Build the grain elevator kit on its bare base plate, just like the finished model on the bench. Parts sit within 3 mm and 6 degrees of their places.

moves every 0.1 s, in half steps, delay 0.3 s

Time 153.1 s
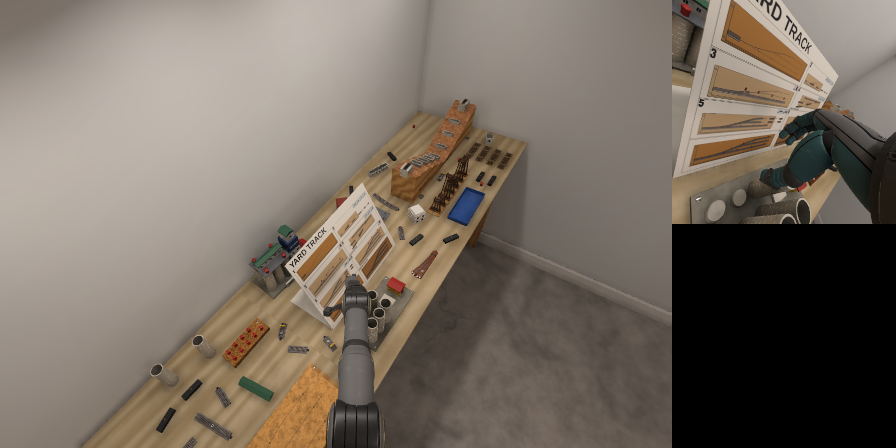C549 R487729376499599511493489599048t513509604i518571605m503570605e494654272

R345490447500472500500
R344496448500474500500
R344498448500476500500
R343500446500476500500
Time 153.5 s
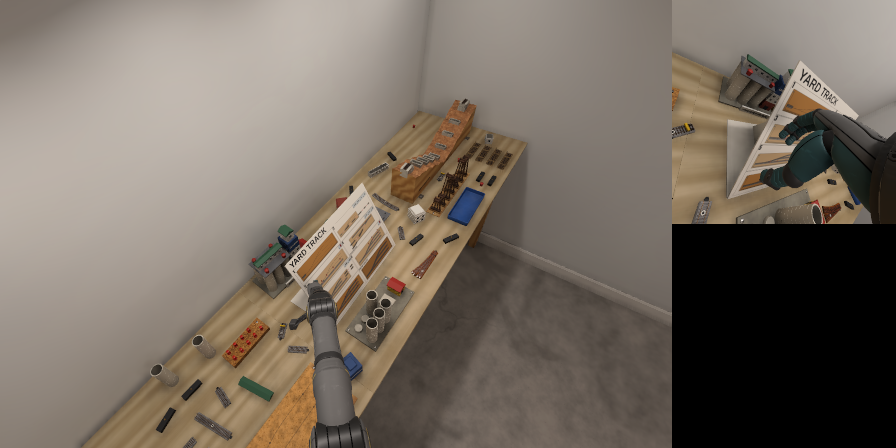C549 R461724367497599511474489596048t513509604i518570605m503570605e488651266

R345500447500476500500
R345500447501474502500
R345500447501474502500
R344500448501474502500
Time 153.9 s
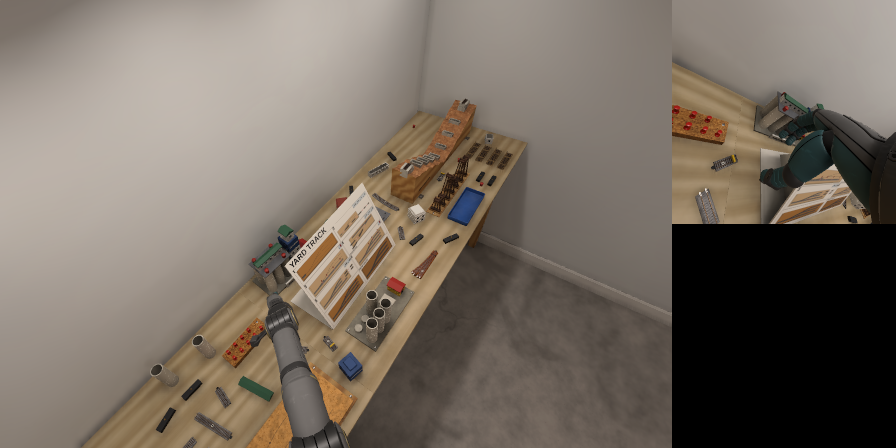C549 R434724357496599510460489591048t513509604i518570605m503570605e480651265

R343500446500474500500
R345502447500474500500
R345506447500472500500
R347510446501470502500e439546531
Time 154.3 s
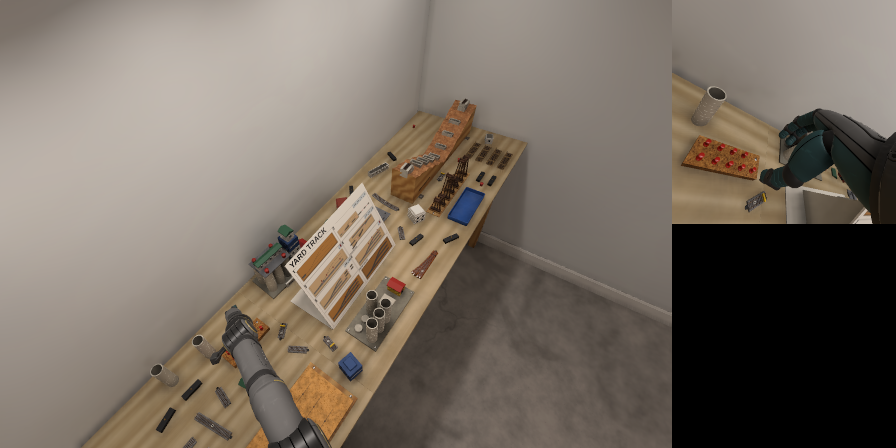C549 R406724348494599510447488584048t513509604i518570605m503570605e471654267

R345514447501466502500
R348518448501464502500
R351522449501464502500
R360528452499464503500
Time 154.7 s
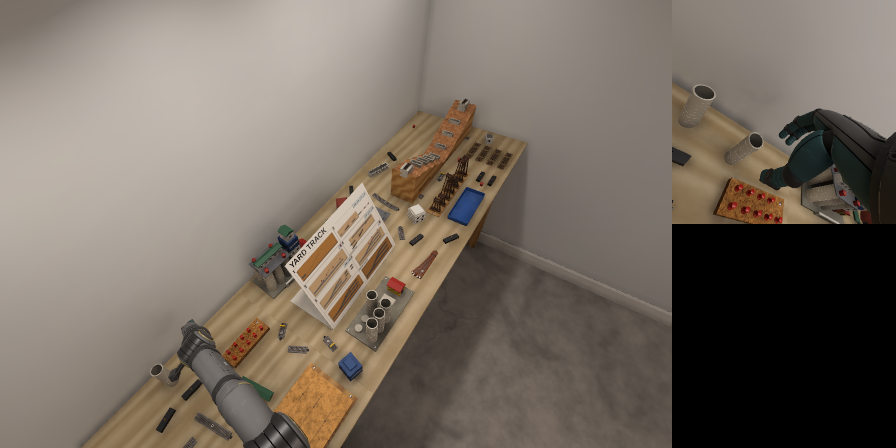C549 R379725339493599509433489574048t513509604i518570605m503570605e460662272

R399538465499474503500
R442544481501484502500
R478534493
hold
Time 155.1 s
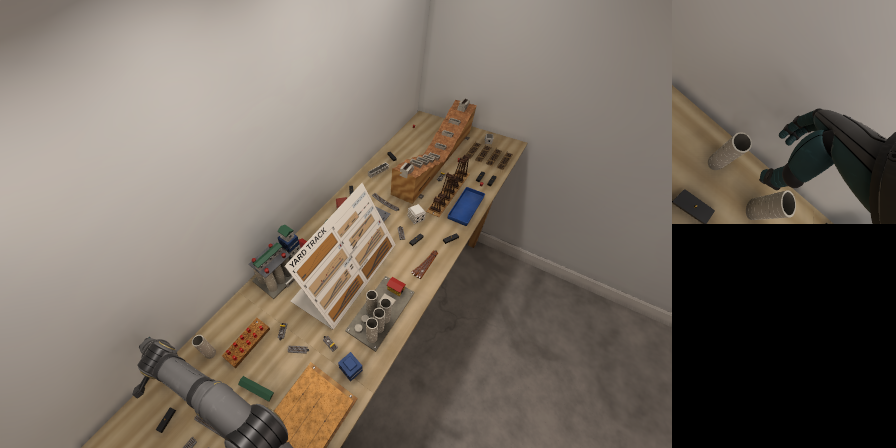C549 R353729330491599507419489558048t513509604i518570605m503570605e447677276

hold
hold
hold
hold
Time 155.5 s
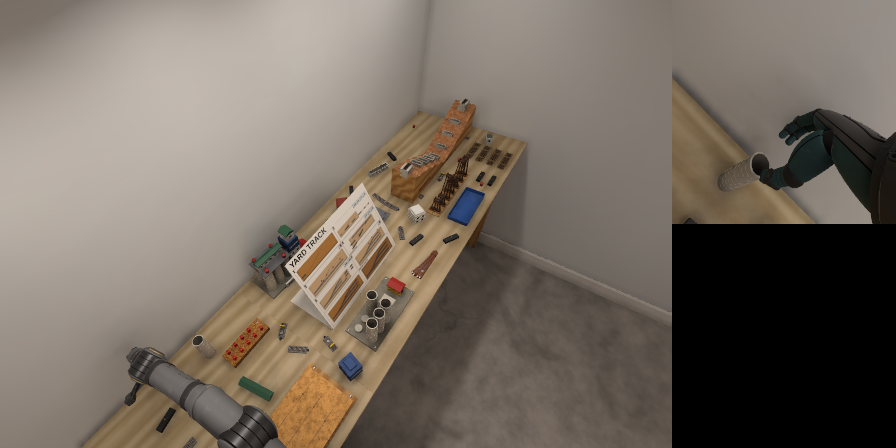C549 R349734328490599507417488554048t513509604i518570605m503570605e445680277

hold
R503498503
hold
hold
R503500501
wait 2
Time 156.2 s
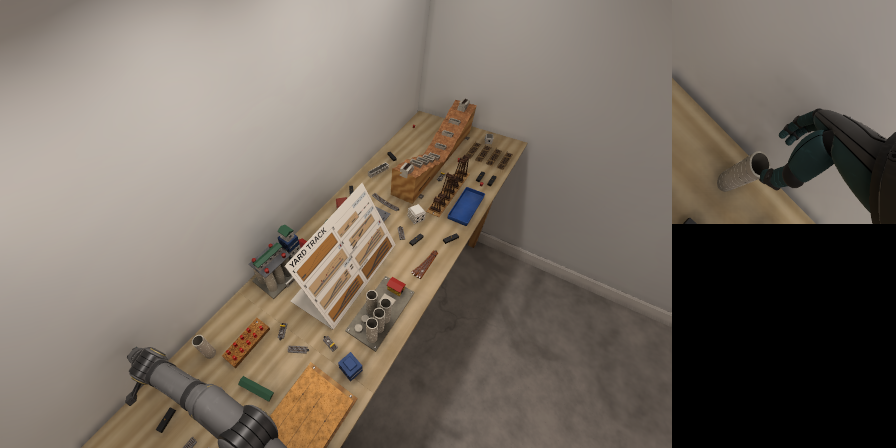C549 R349734328490599507417488554048t513509604i518570605m503570605e446680277

R502512499
R501526497
R503546497
R503558497t500503500i500497500m500498500
R504556499t500506500i500495500m500495500
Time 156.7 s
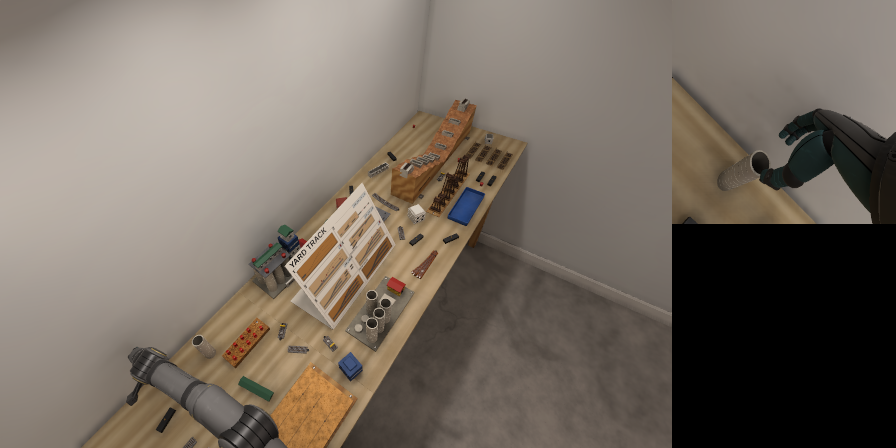C549 R349736328490599507417488554048t513509604i518570605m503570605e446680277

R502544499
R500526500t500505500i500495500m500496500
Rt500504500i500495500m500496500
Rt500504500i500495500m500496500
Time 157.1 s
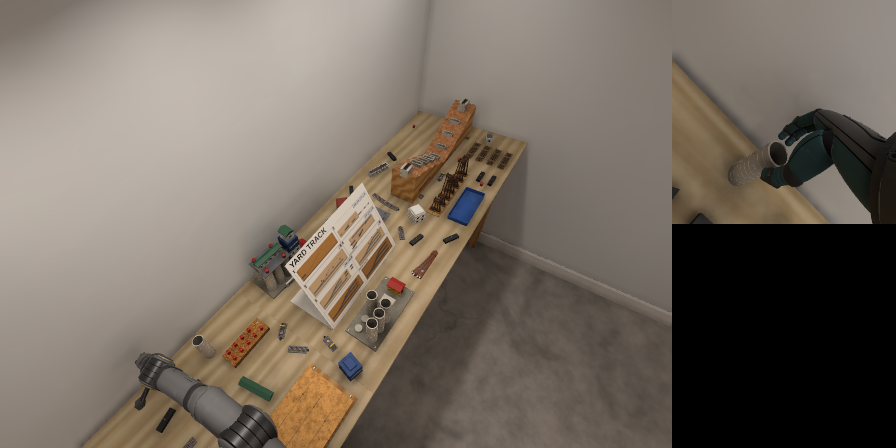C549 R349745328490599507417488554040t513513604i518566605m503566605e445682277

Ri500495500m500496500
Rt500504500i500495500m500496500
Rt500499500i499500500m500496500
Rt500502500i500498500m500501500
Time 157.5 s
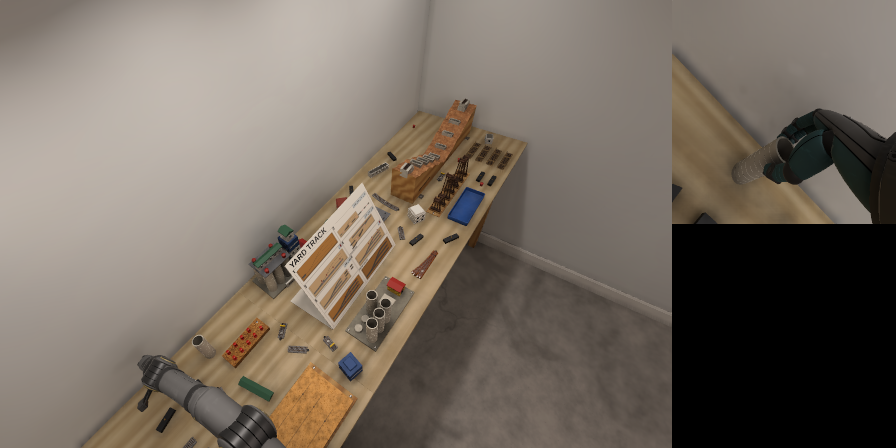C549 R349747328490599507417488554032t513517604i518561605m503562605e444683277

R501496502t500506499i500496499m500500499
R501482502t501511498i500493498m500499499
R501466502t501511498m500497499
R502452499t501511498i499493499m500496500
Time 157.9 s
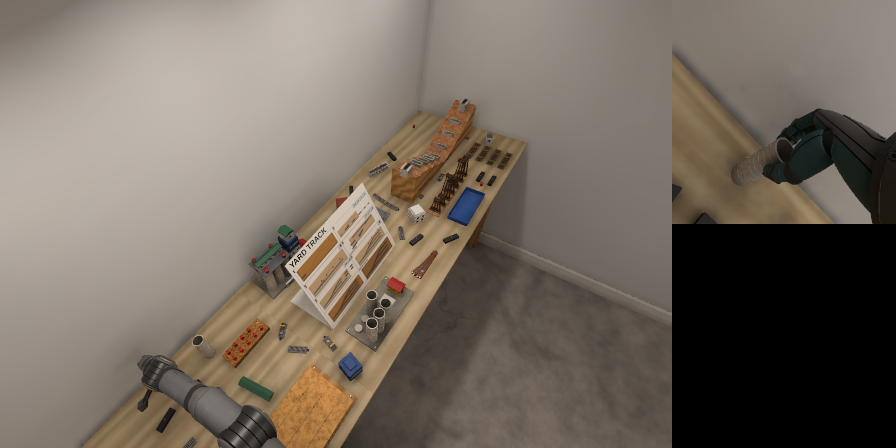C549 R349747328490599507417488554031t513516605i518560606m503561605e444683277

R502452499
R502464499
hold
hold
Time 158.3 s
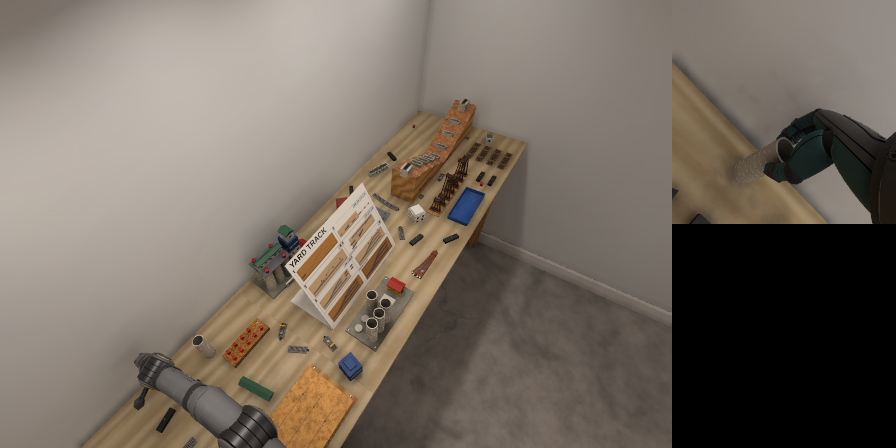C549 R349740328490599507417488554029t513518604i518559605m503560605e445680277

hold
R520490503
R545482506498504501500
R586464513498508501500
R619454515500512500500
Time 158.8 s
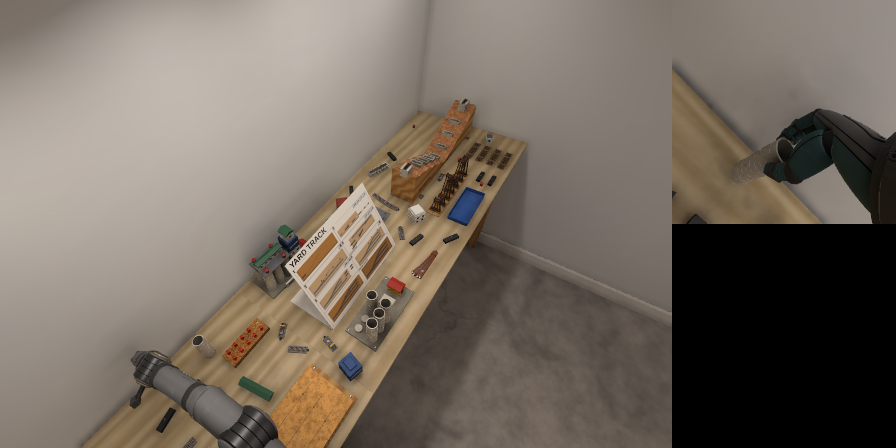C549 R349738328490599507417488554029t513518604i518559606m503560605e446679277

R643444517500514500500
R654442517499514498500
R658442517499516498500
R659444519499516498500
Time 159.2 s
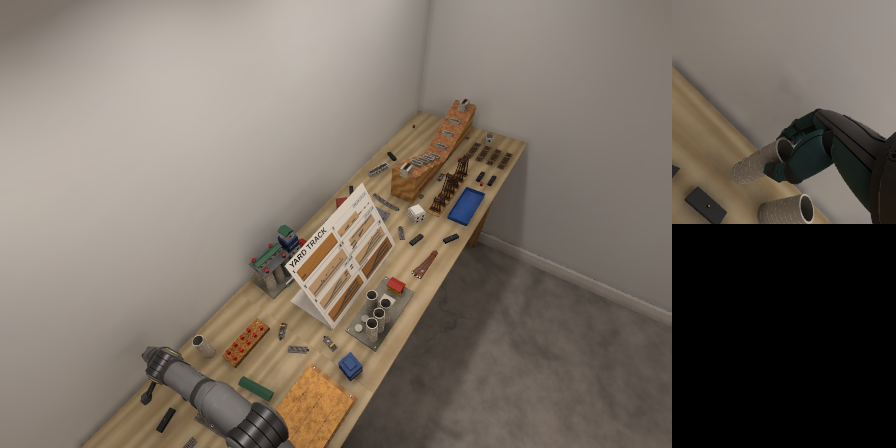C549 R364732330490599507420487558029t513518604i518559606m503560605e459665274

R659452524499516498500
R659464530499516498500
R660480540499516498500
R659494549499518498500
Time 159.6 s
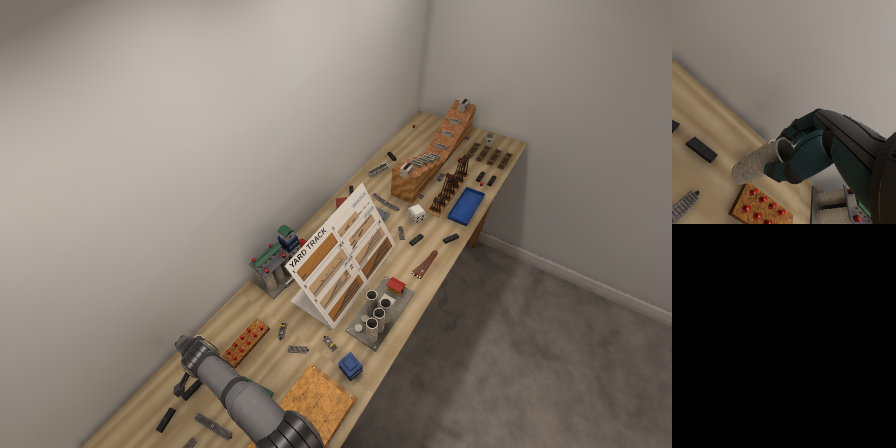C549 R391722333490599508425487565029t513518604i518559606m503560605e476652265

R658508556499518498500
R653520560499518498500
R652526563499518498500
R652528563499518498500
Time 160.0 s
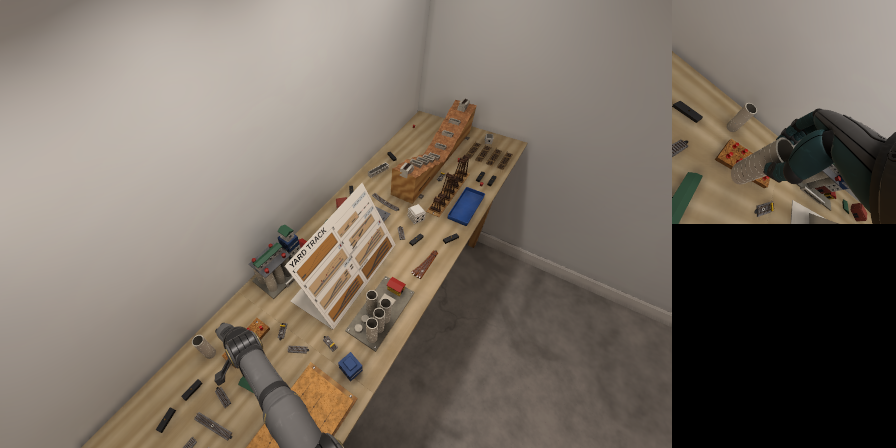C549 R419719340492599509432487573029t513518604i518559606m503560605e486648258

R652528564499518498500e550510524
R652528564499516498500
R651528565500516500500
R650528563500518500500
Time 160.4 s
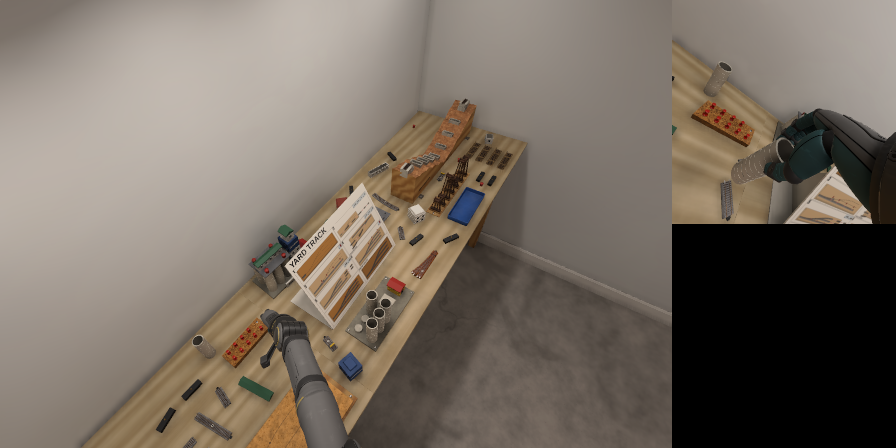C549 R446724350493599510441488580029t513518604i518559606m503560605e493649260

R650528563500518500500
R650530563501518497500
R647532562501518497500
R636534556501516497500
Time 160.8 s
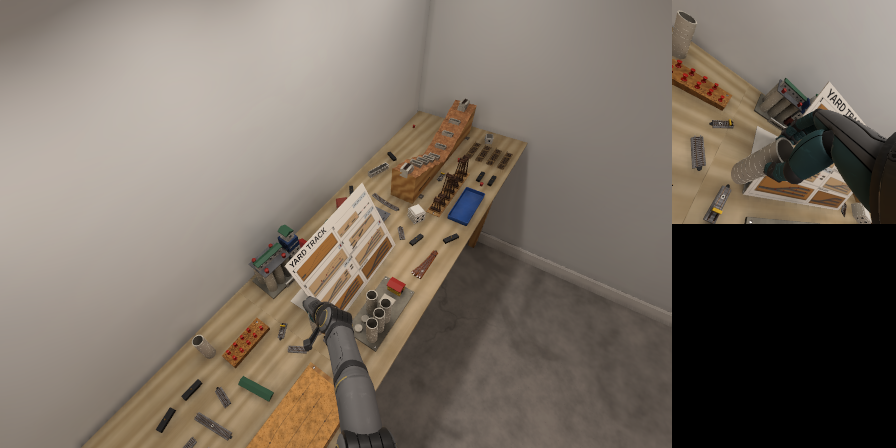C549 R472729361494599510449488585029t513518604i518559606m503560605e503653267

R598542540499512498500
R553546523
R519536510
R503518503502502499500
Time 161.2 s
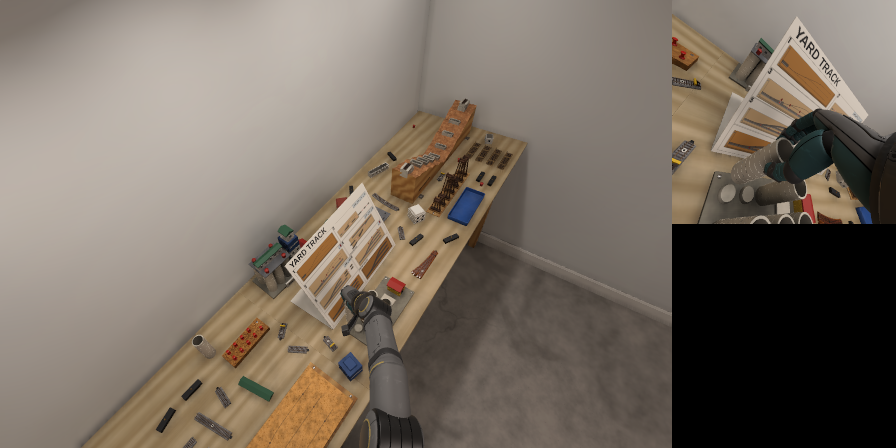C549 R497734372496599511458489590029t513518604i517559606m503560605e513660274

hold
hold
hold
hold
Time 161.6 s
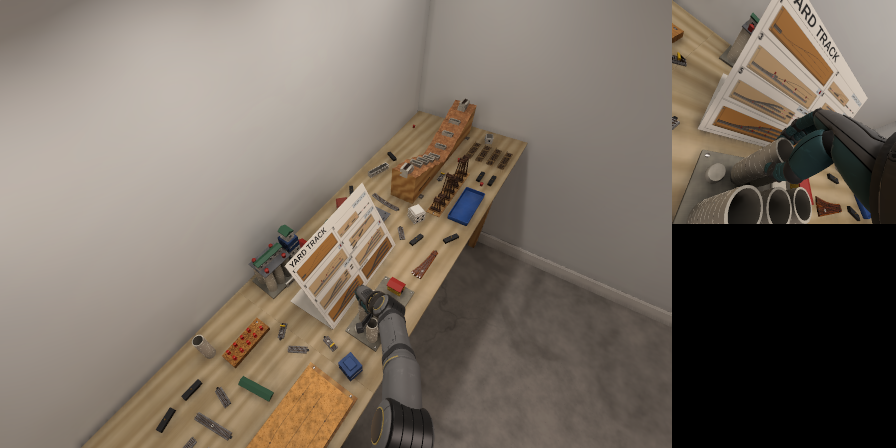C549 R502740374496599511460489591029t513518604i517559606m503560605e515662275

hold
R496500500
hold
R496500500
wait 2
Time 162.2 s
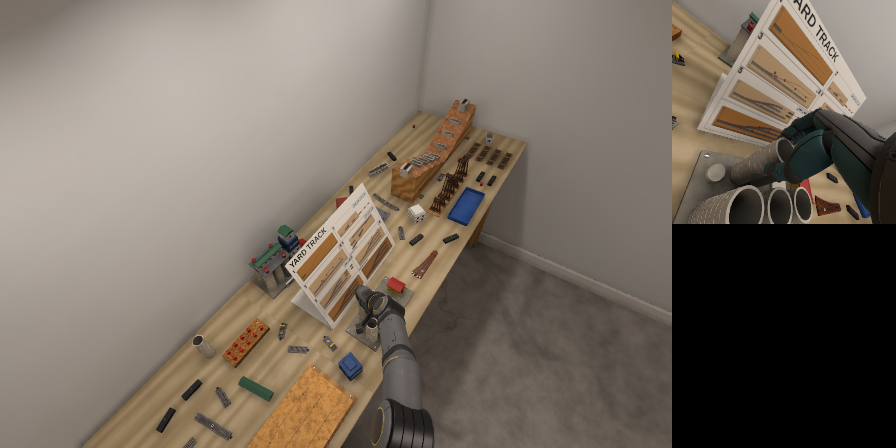C549 R502740373497599511460488591029t513518604i517559606m503560605e514662275

R501502504
R505504507
R505508507499500498500
R501510504
R499514503
R498518501
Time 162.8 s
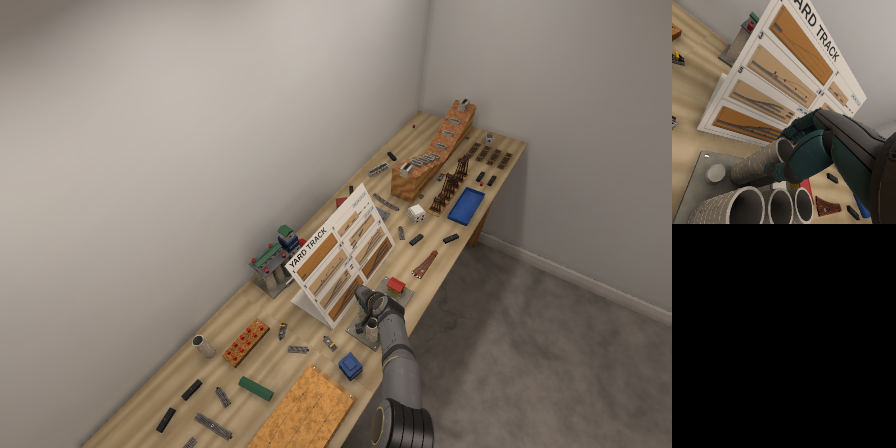C549 R502740374496599511460489591029t513518604i517559606m503560605e515663276

R500520500
R500520500
R498514501
hold
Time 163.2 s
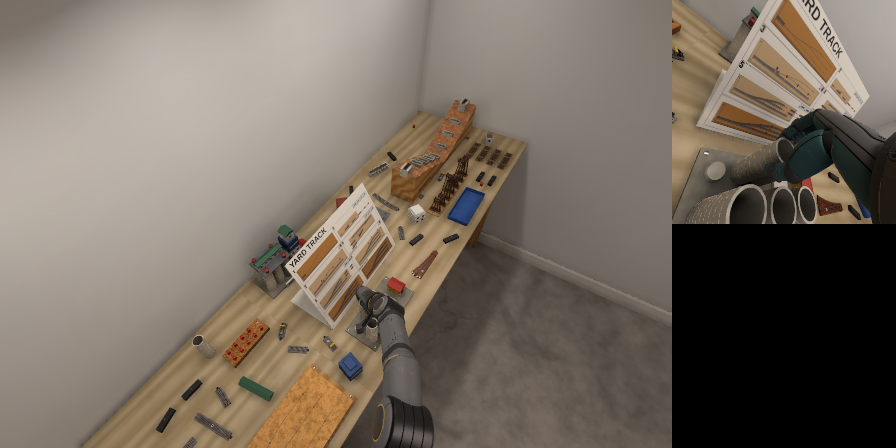C549 R502743374497599511460489591029t513518604i517559606m503560605e515664277

hold
hold
Rt501508499i500495499
Rt500503500i500498500m500499500
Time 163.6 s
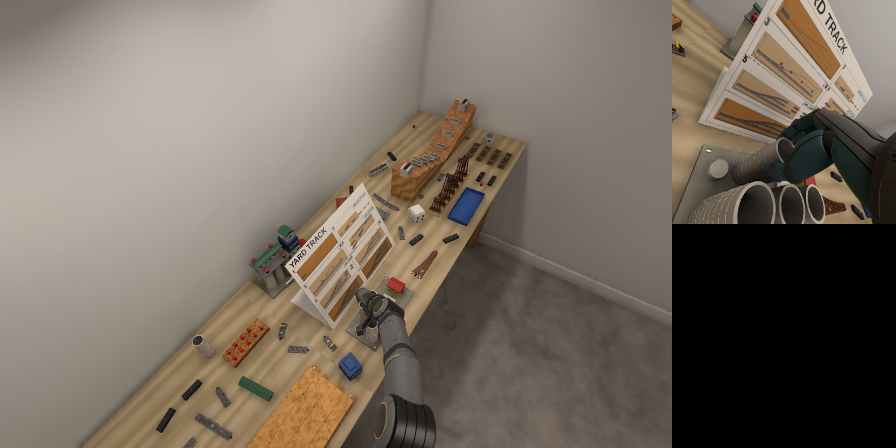C549 R502745374497599511460489591029t513517604i518559606m503560605e516664278

Rt500499500i500501500m500501500
Rt500499500i500502500m500502500
Rt500498500i500502500m500502500
Rt500498500i500503500m500503500
Rt500495500i500507500m500505500
Rt500495500i500507500m500506500
hold
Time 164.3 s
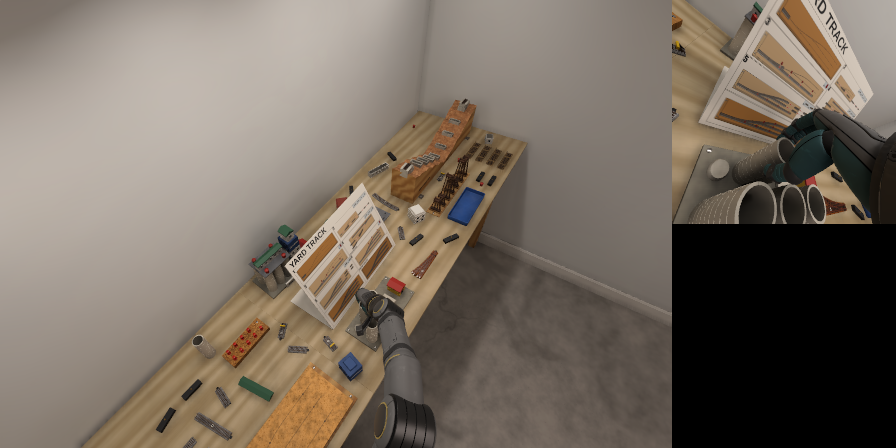C549 R502745374497599511460489591033t512515605i518561606m503562605e516665278

hold
hold
hold
R500496500
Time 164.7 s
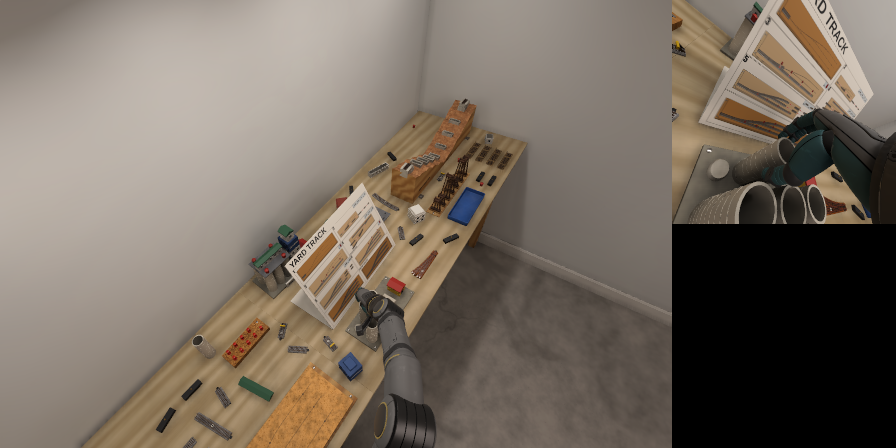C549 R502745374497599511460489591045t512510605i518569606m503569605e516665278

R497478499
R488456496500498500500t500498500i500502500m500502500
R445450480498494501500
R399456463497490499500
R361470450496488500500
R347478445495486498500
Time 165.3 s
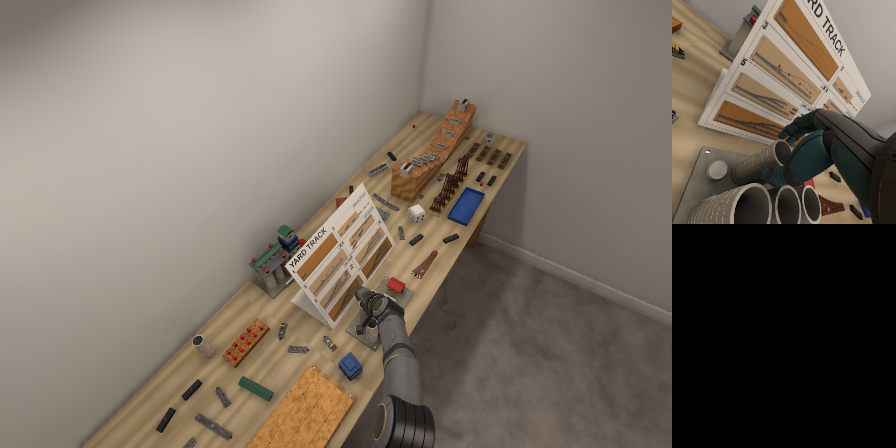C549 R501741374497599511459489591047t512510605i518569606m503569605e514662276

R341484442495486498500
R341486442495486498500
R341486440496486500500
R341486442496486500500
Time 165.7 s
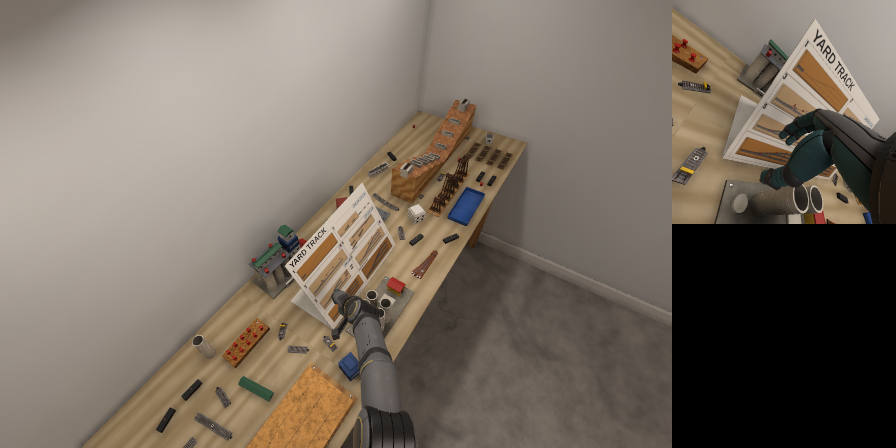C549 R478736366497600508453491588049t512509605i518570606m503570605e502655271

R342486444496486500500
R340486449495486498500
R339486458495486498500
R334488468497486499500
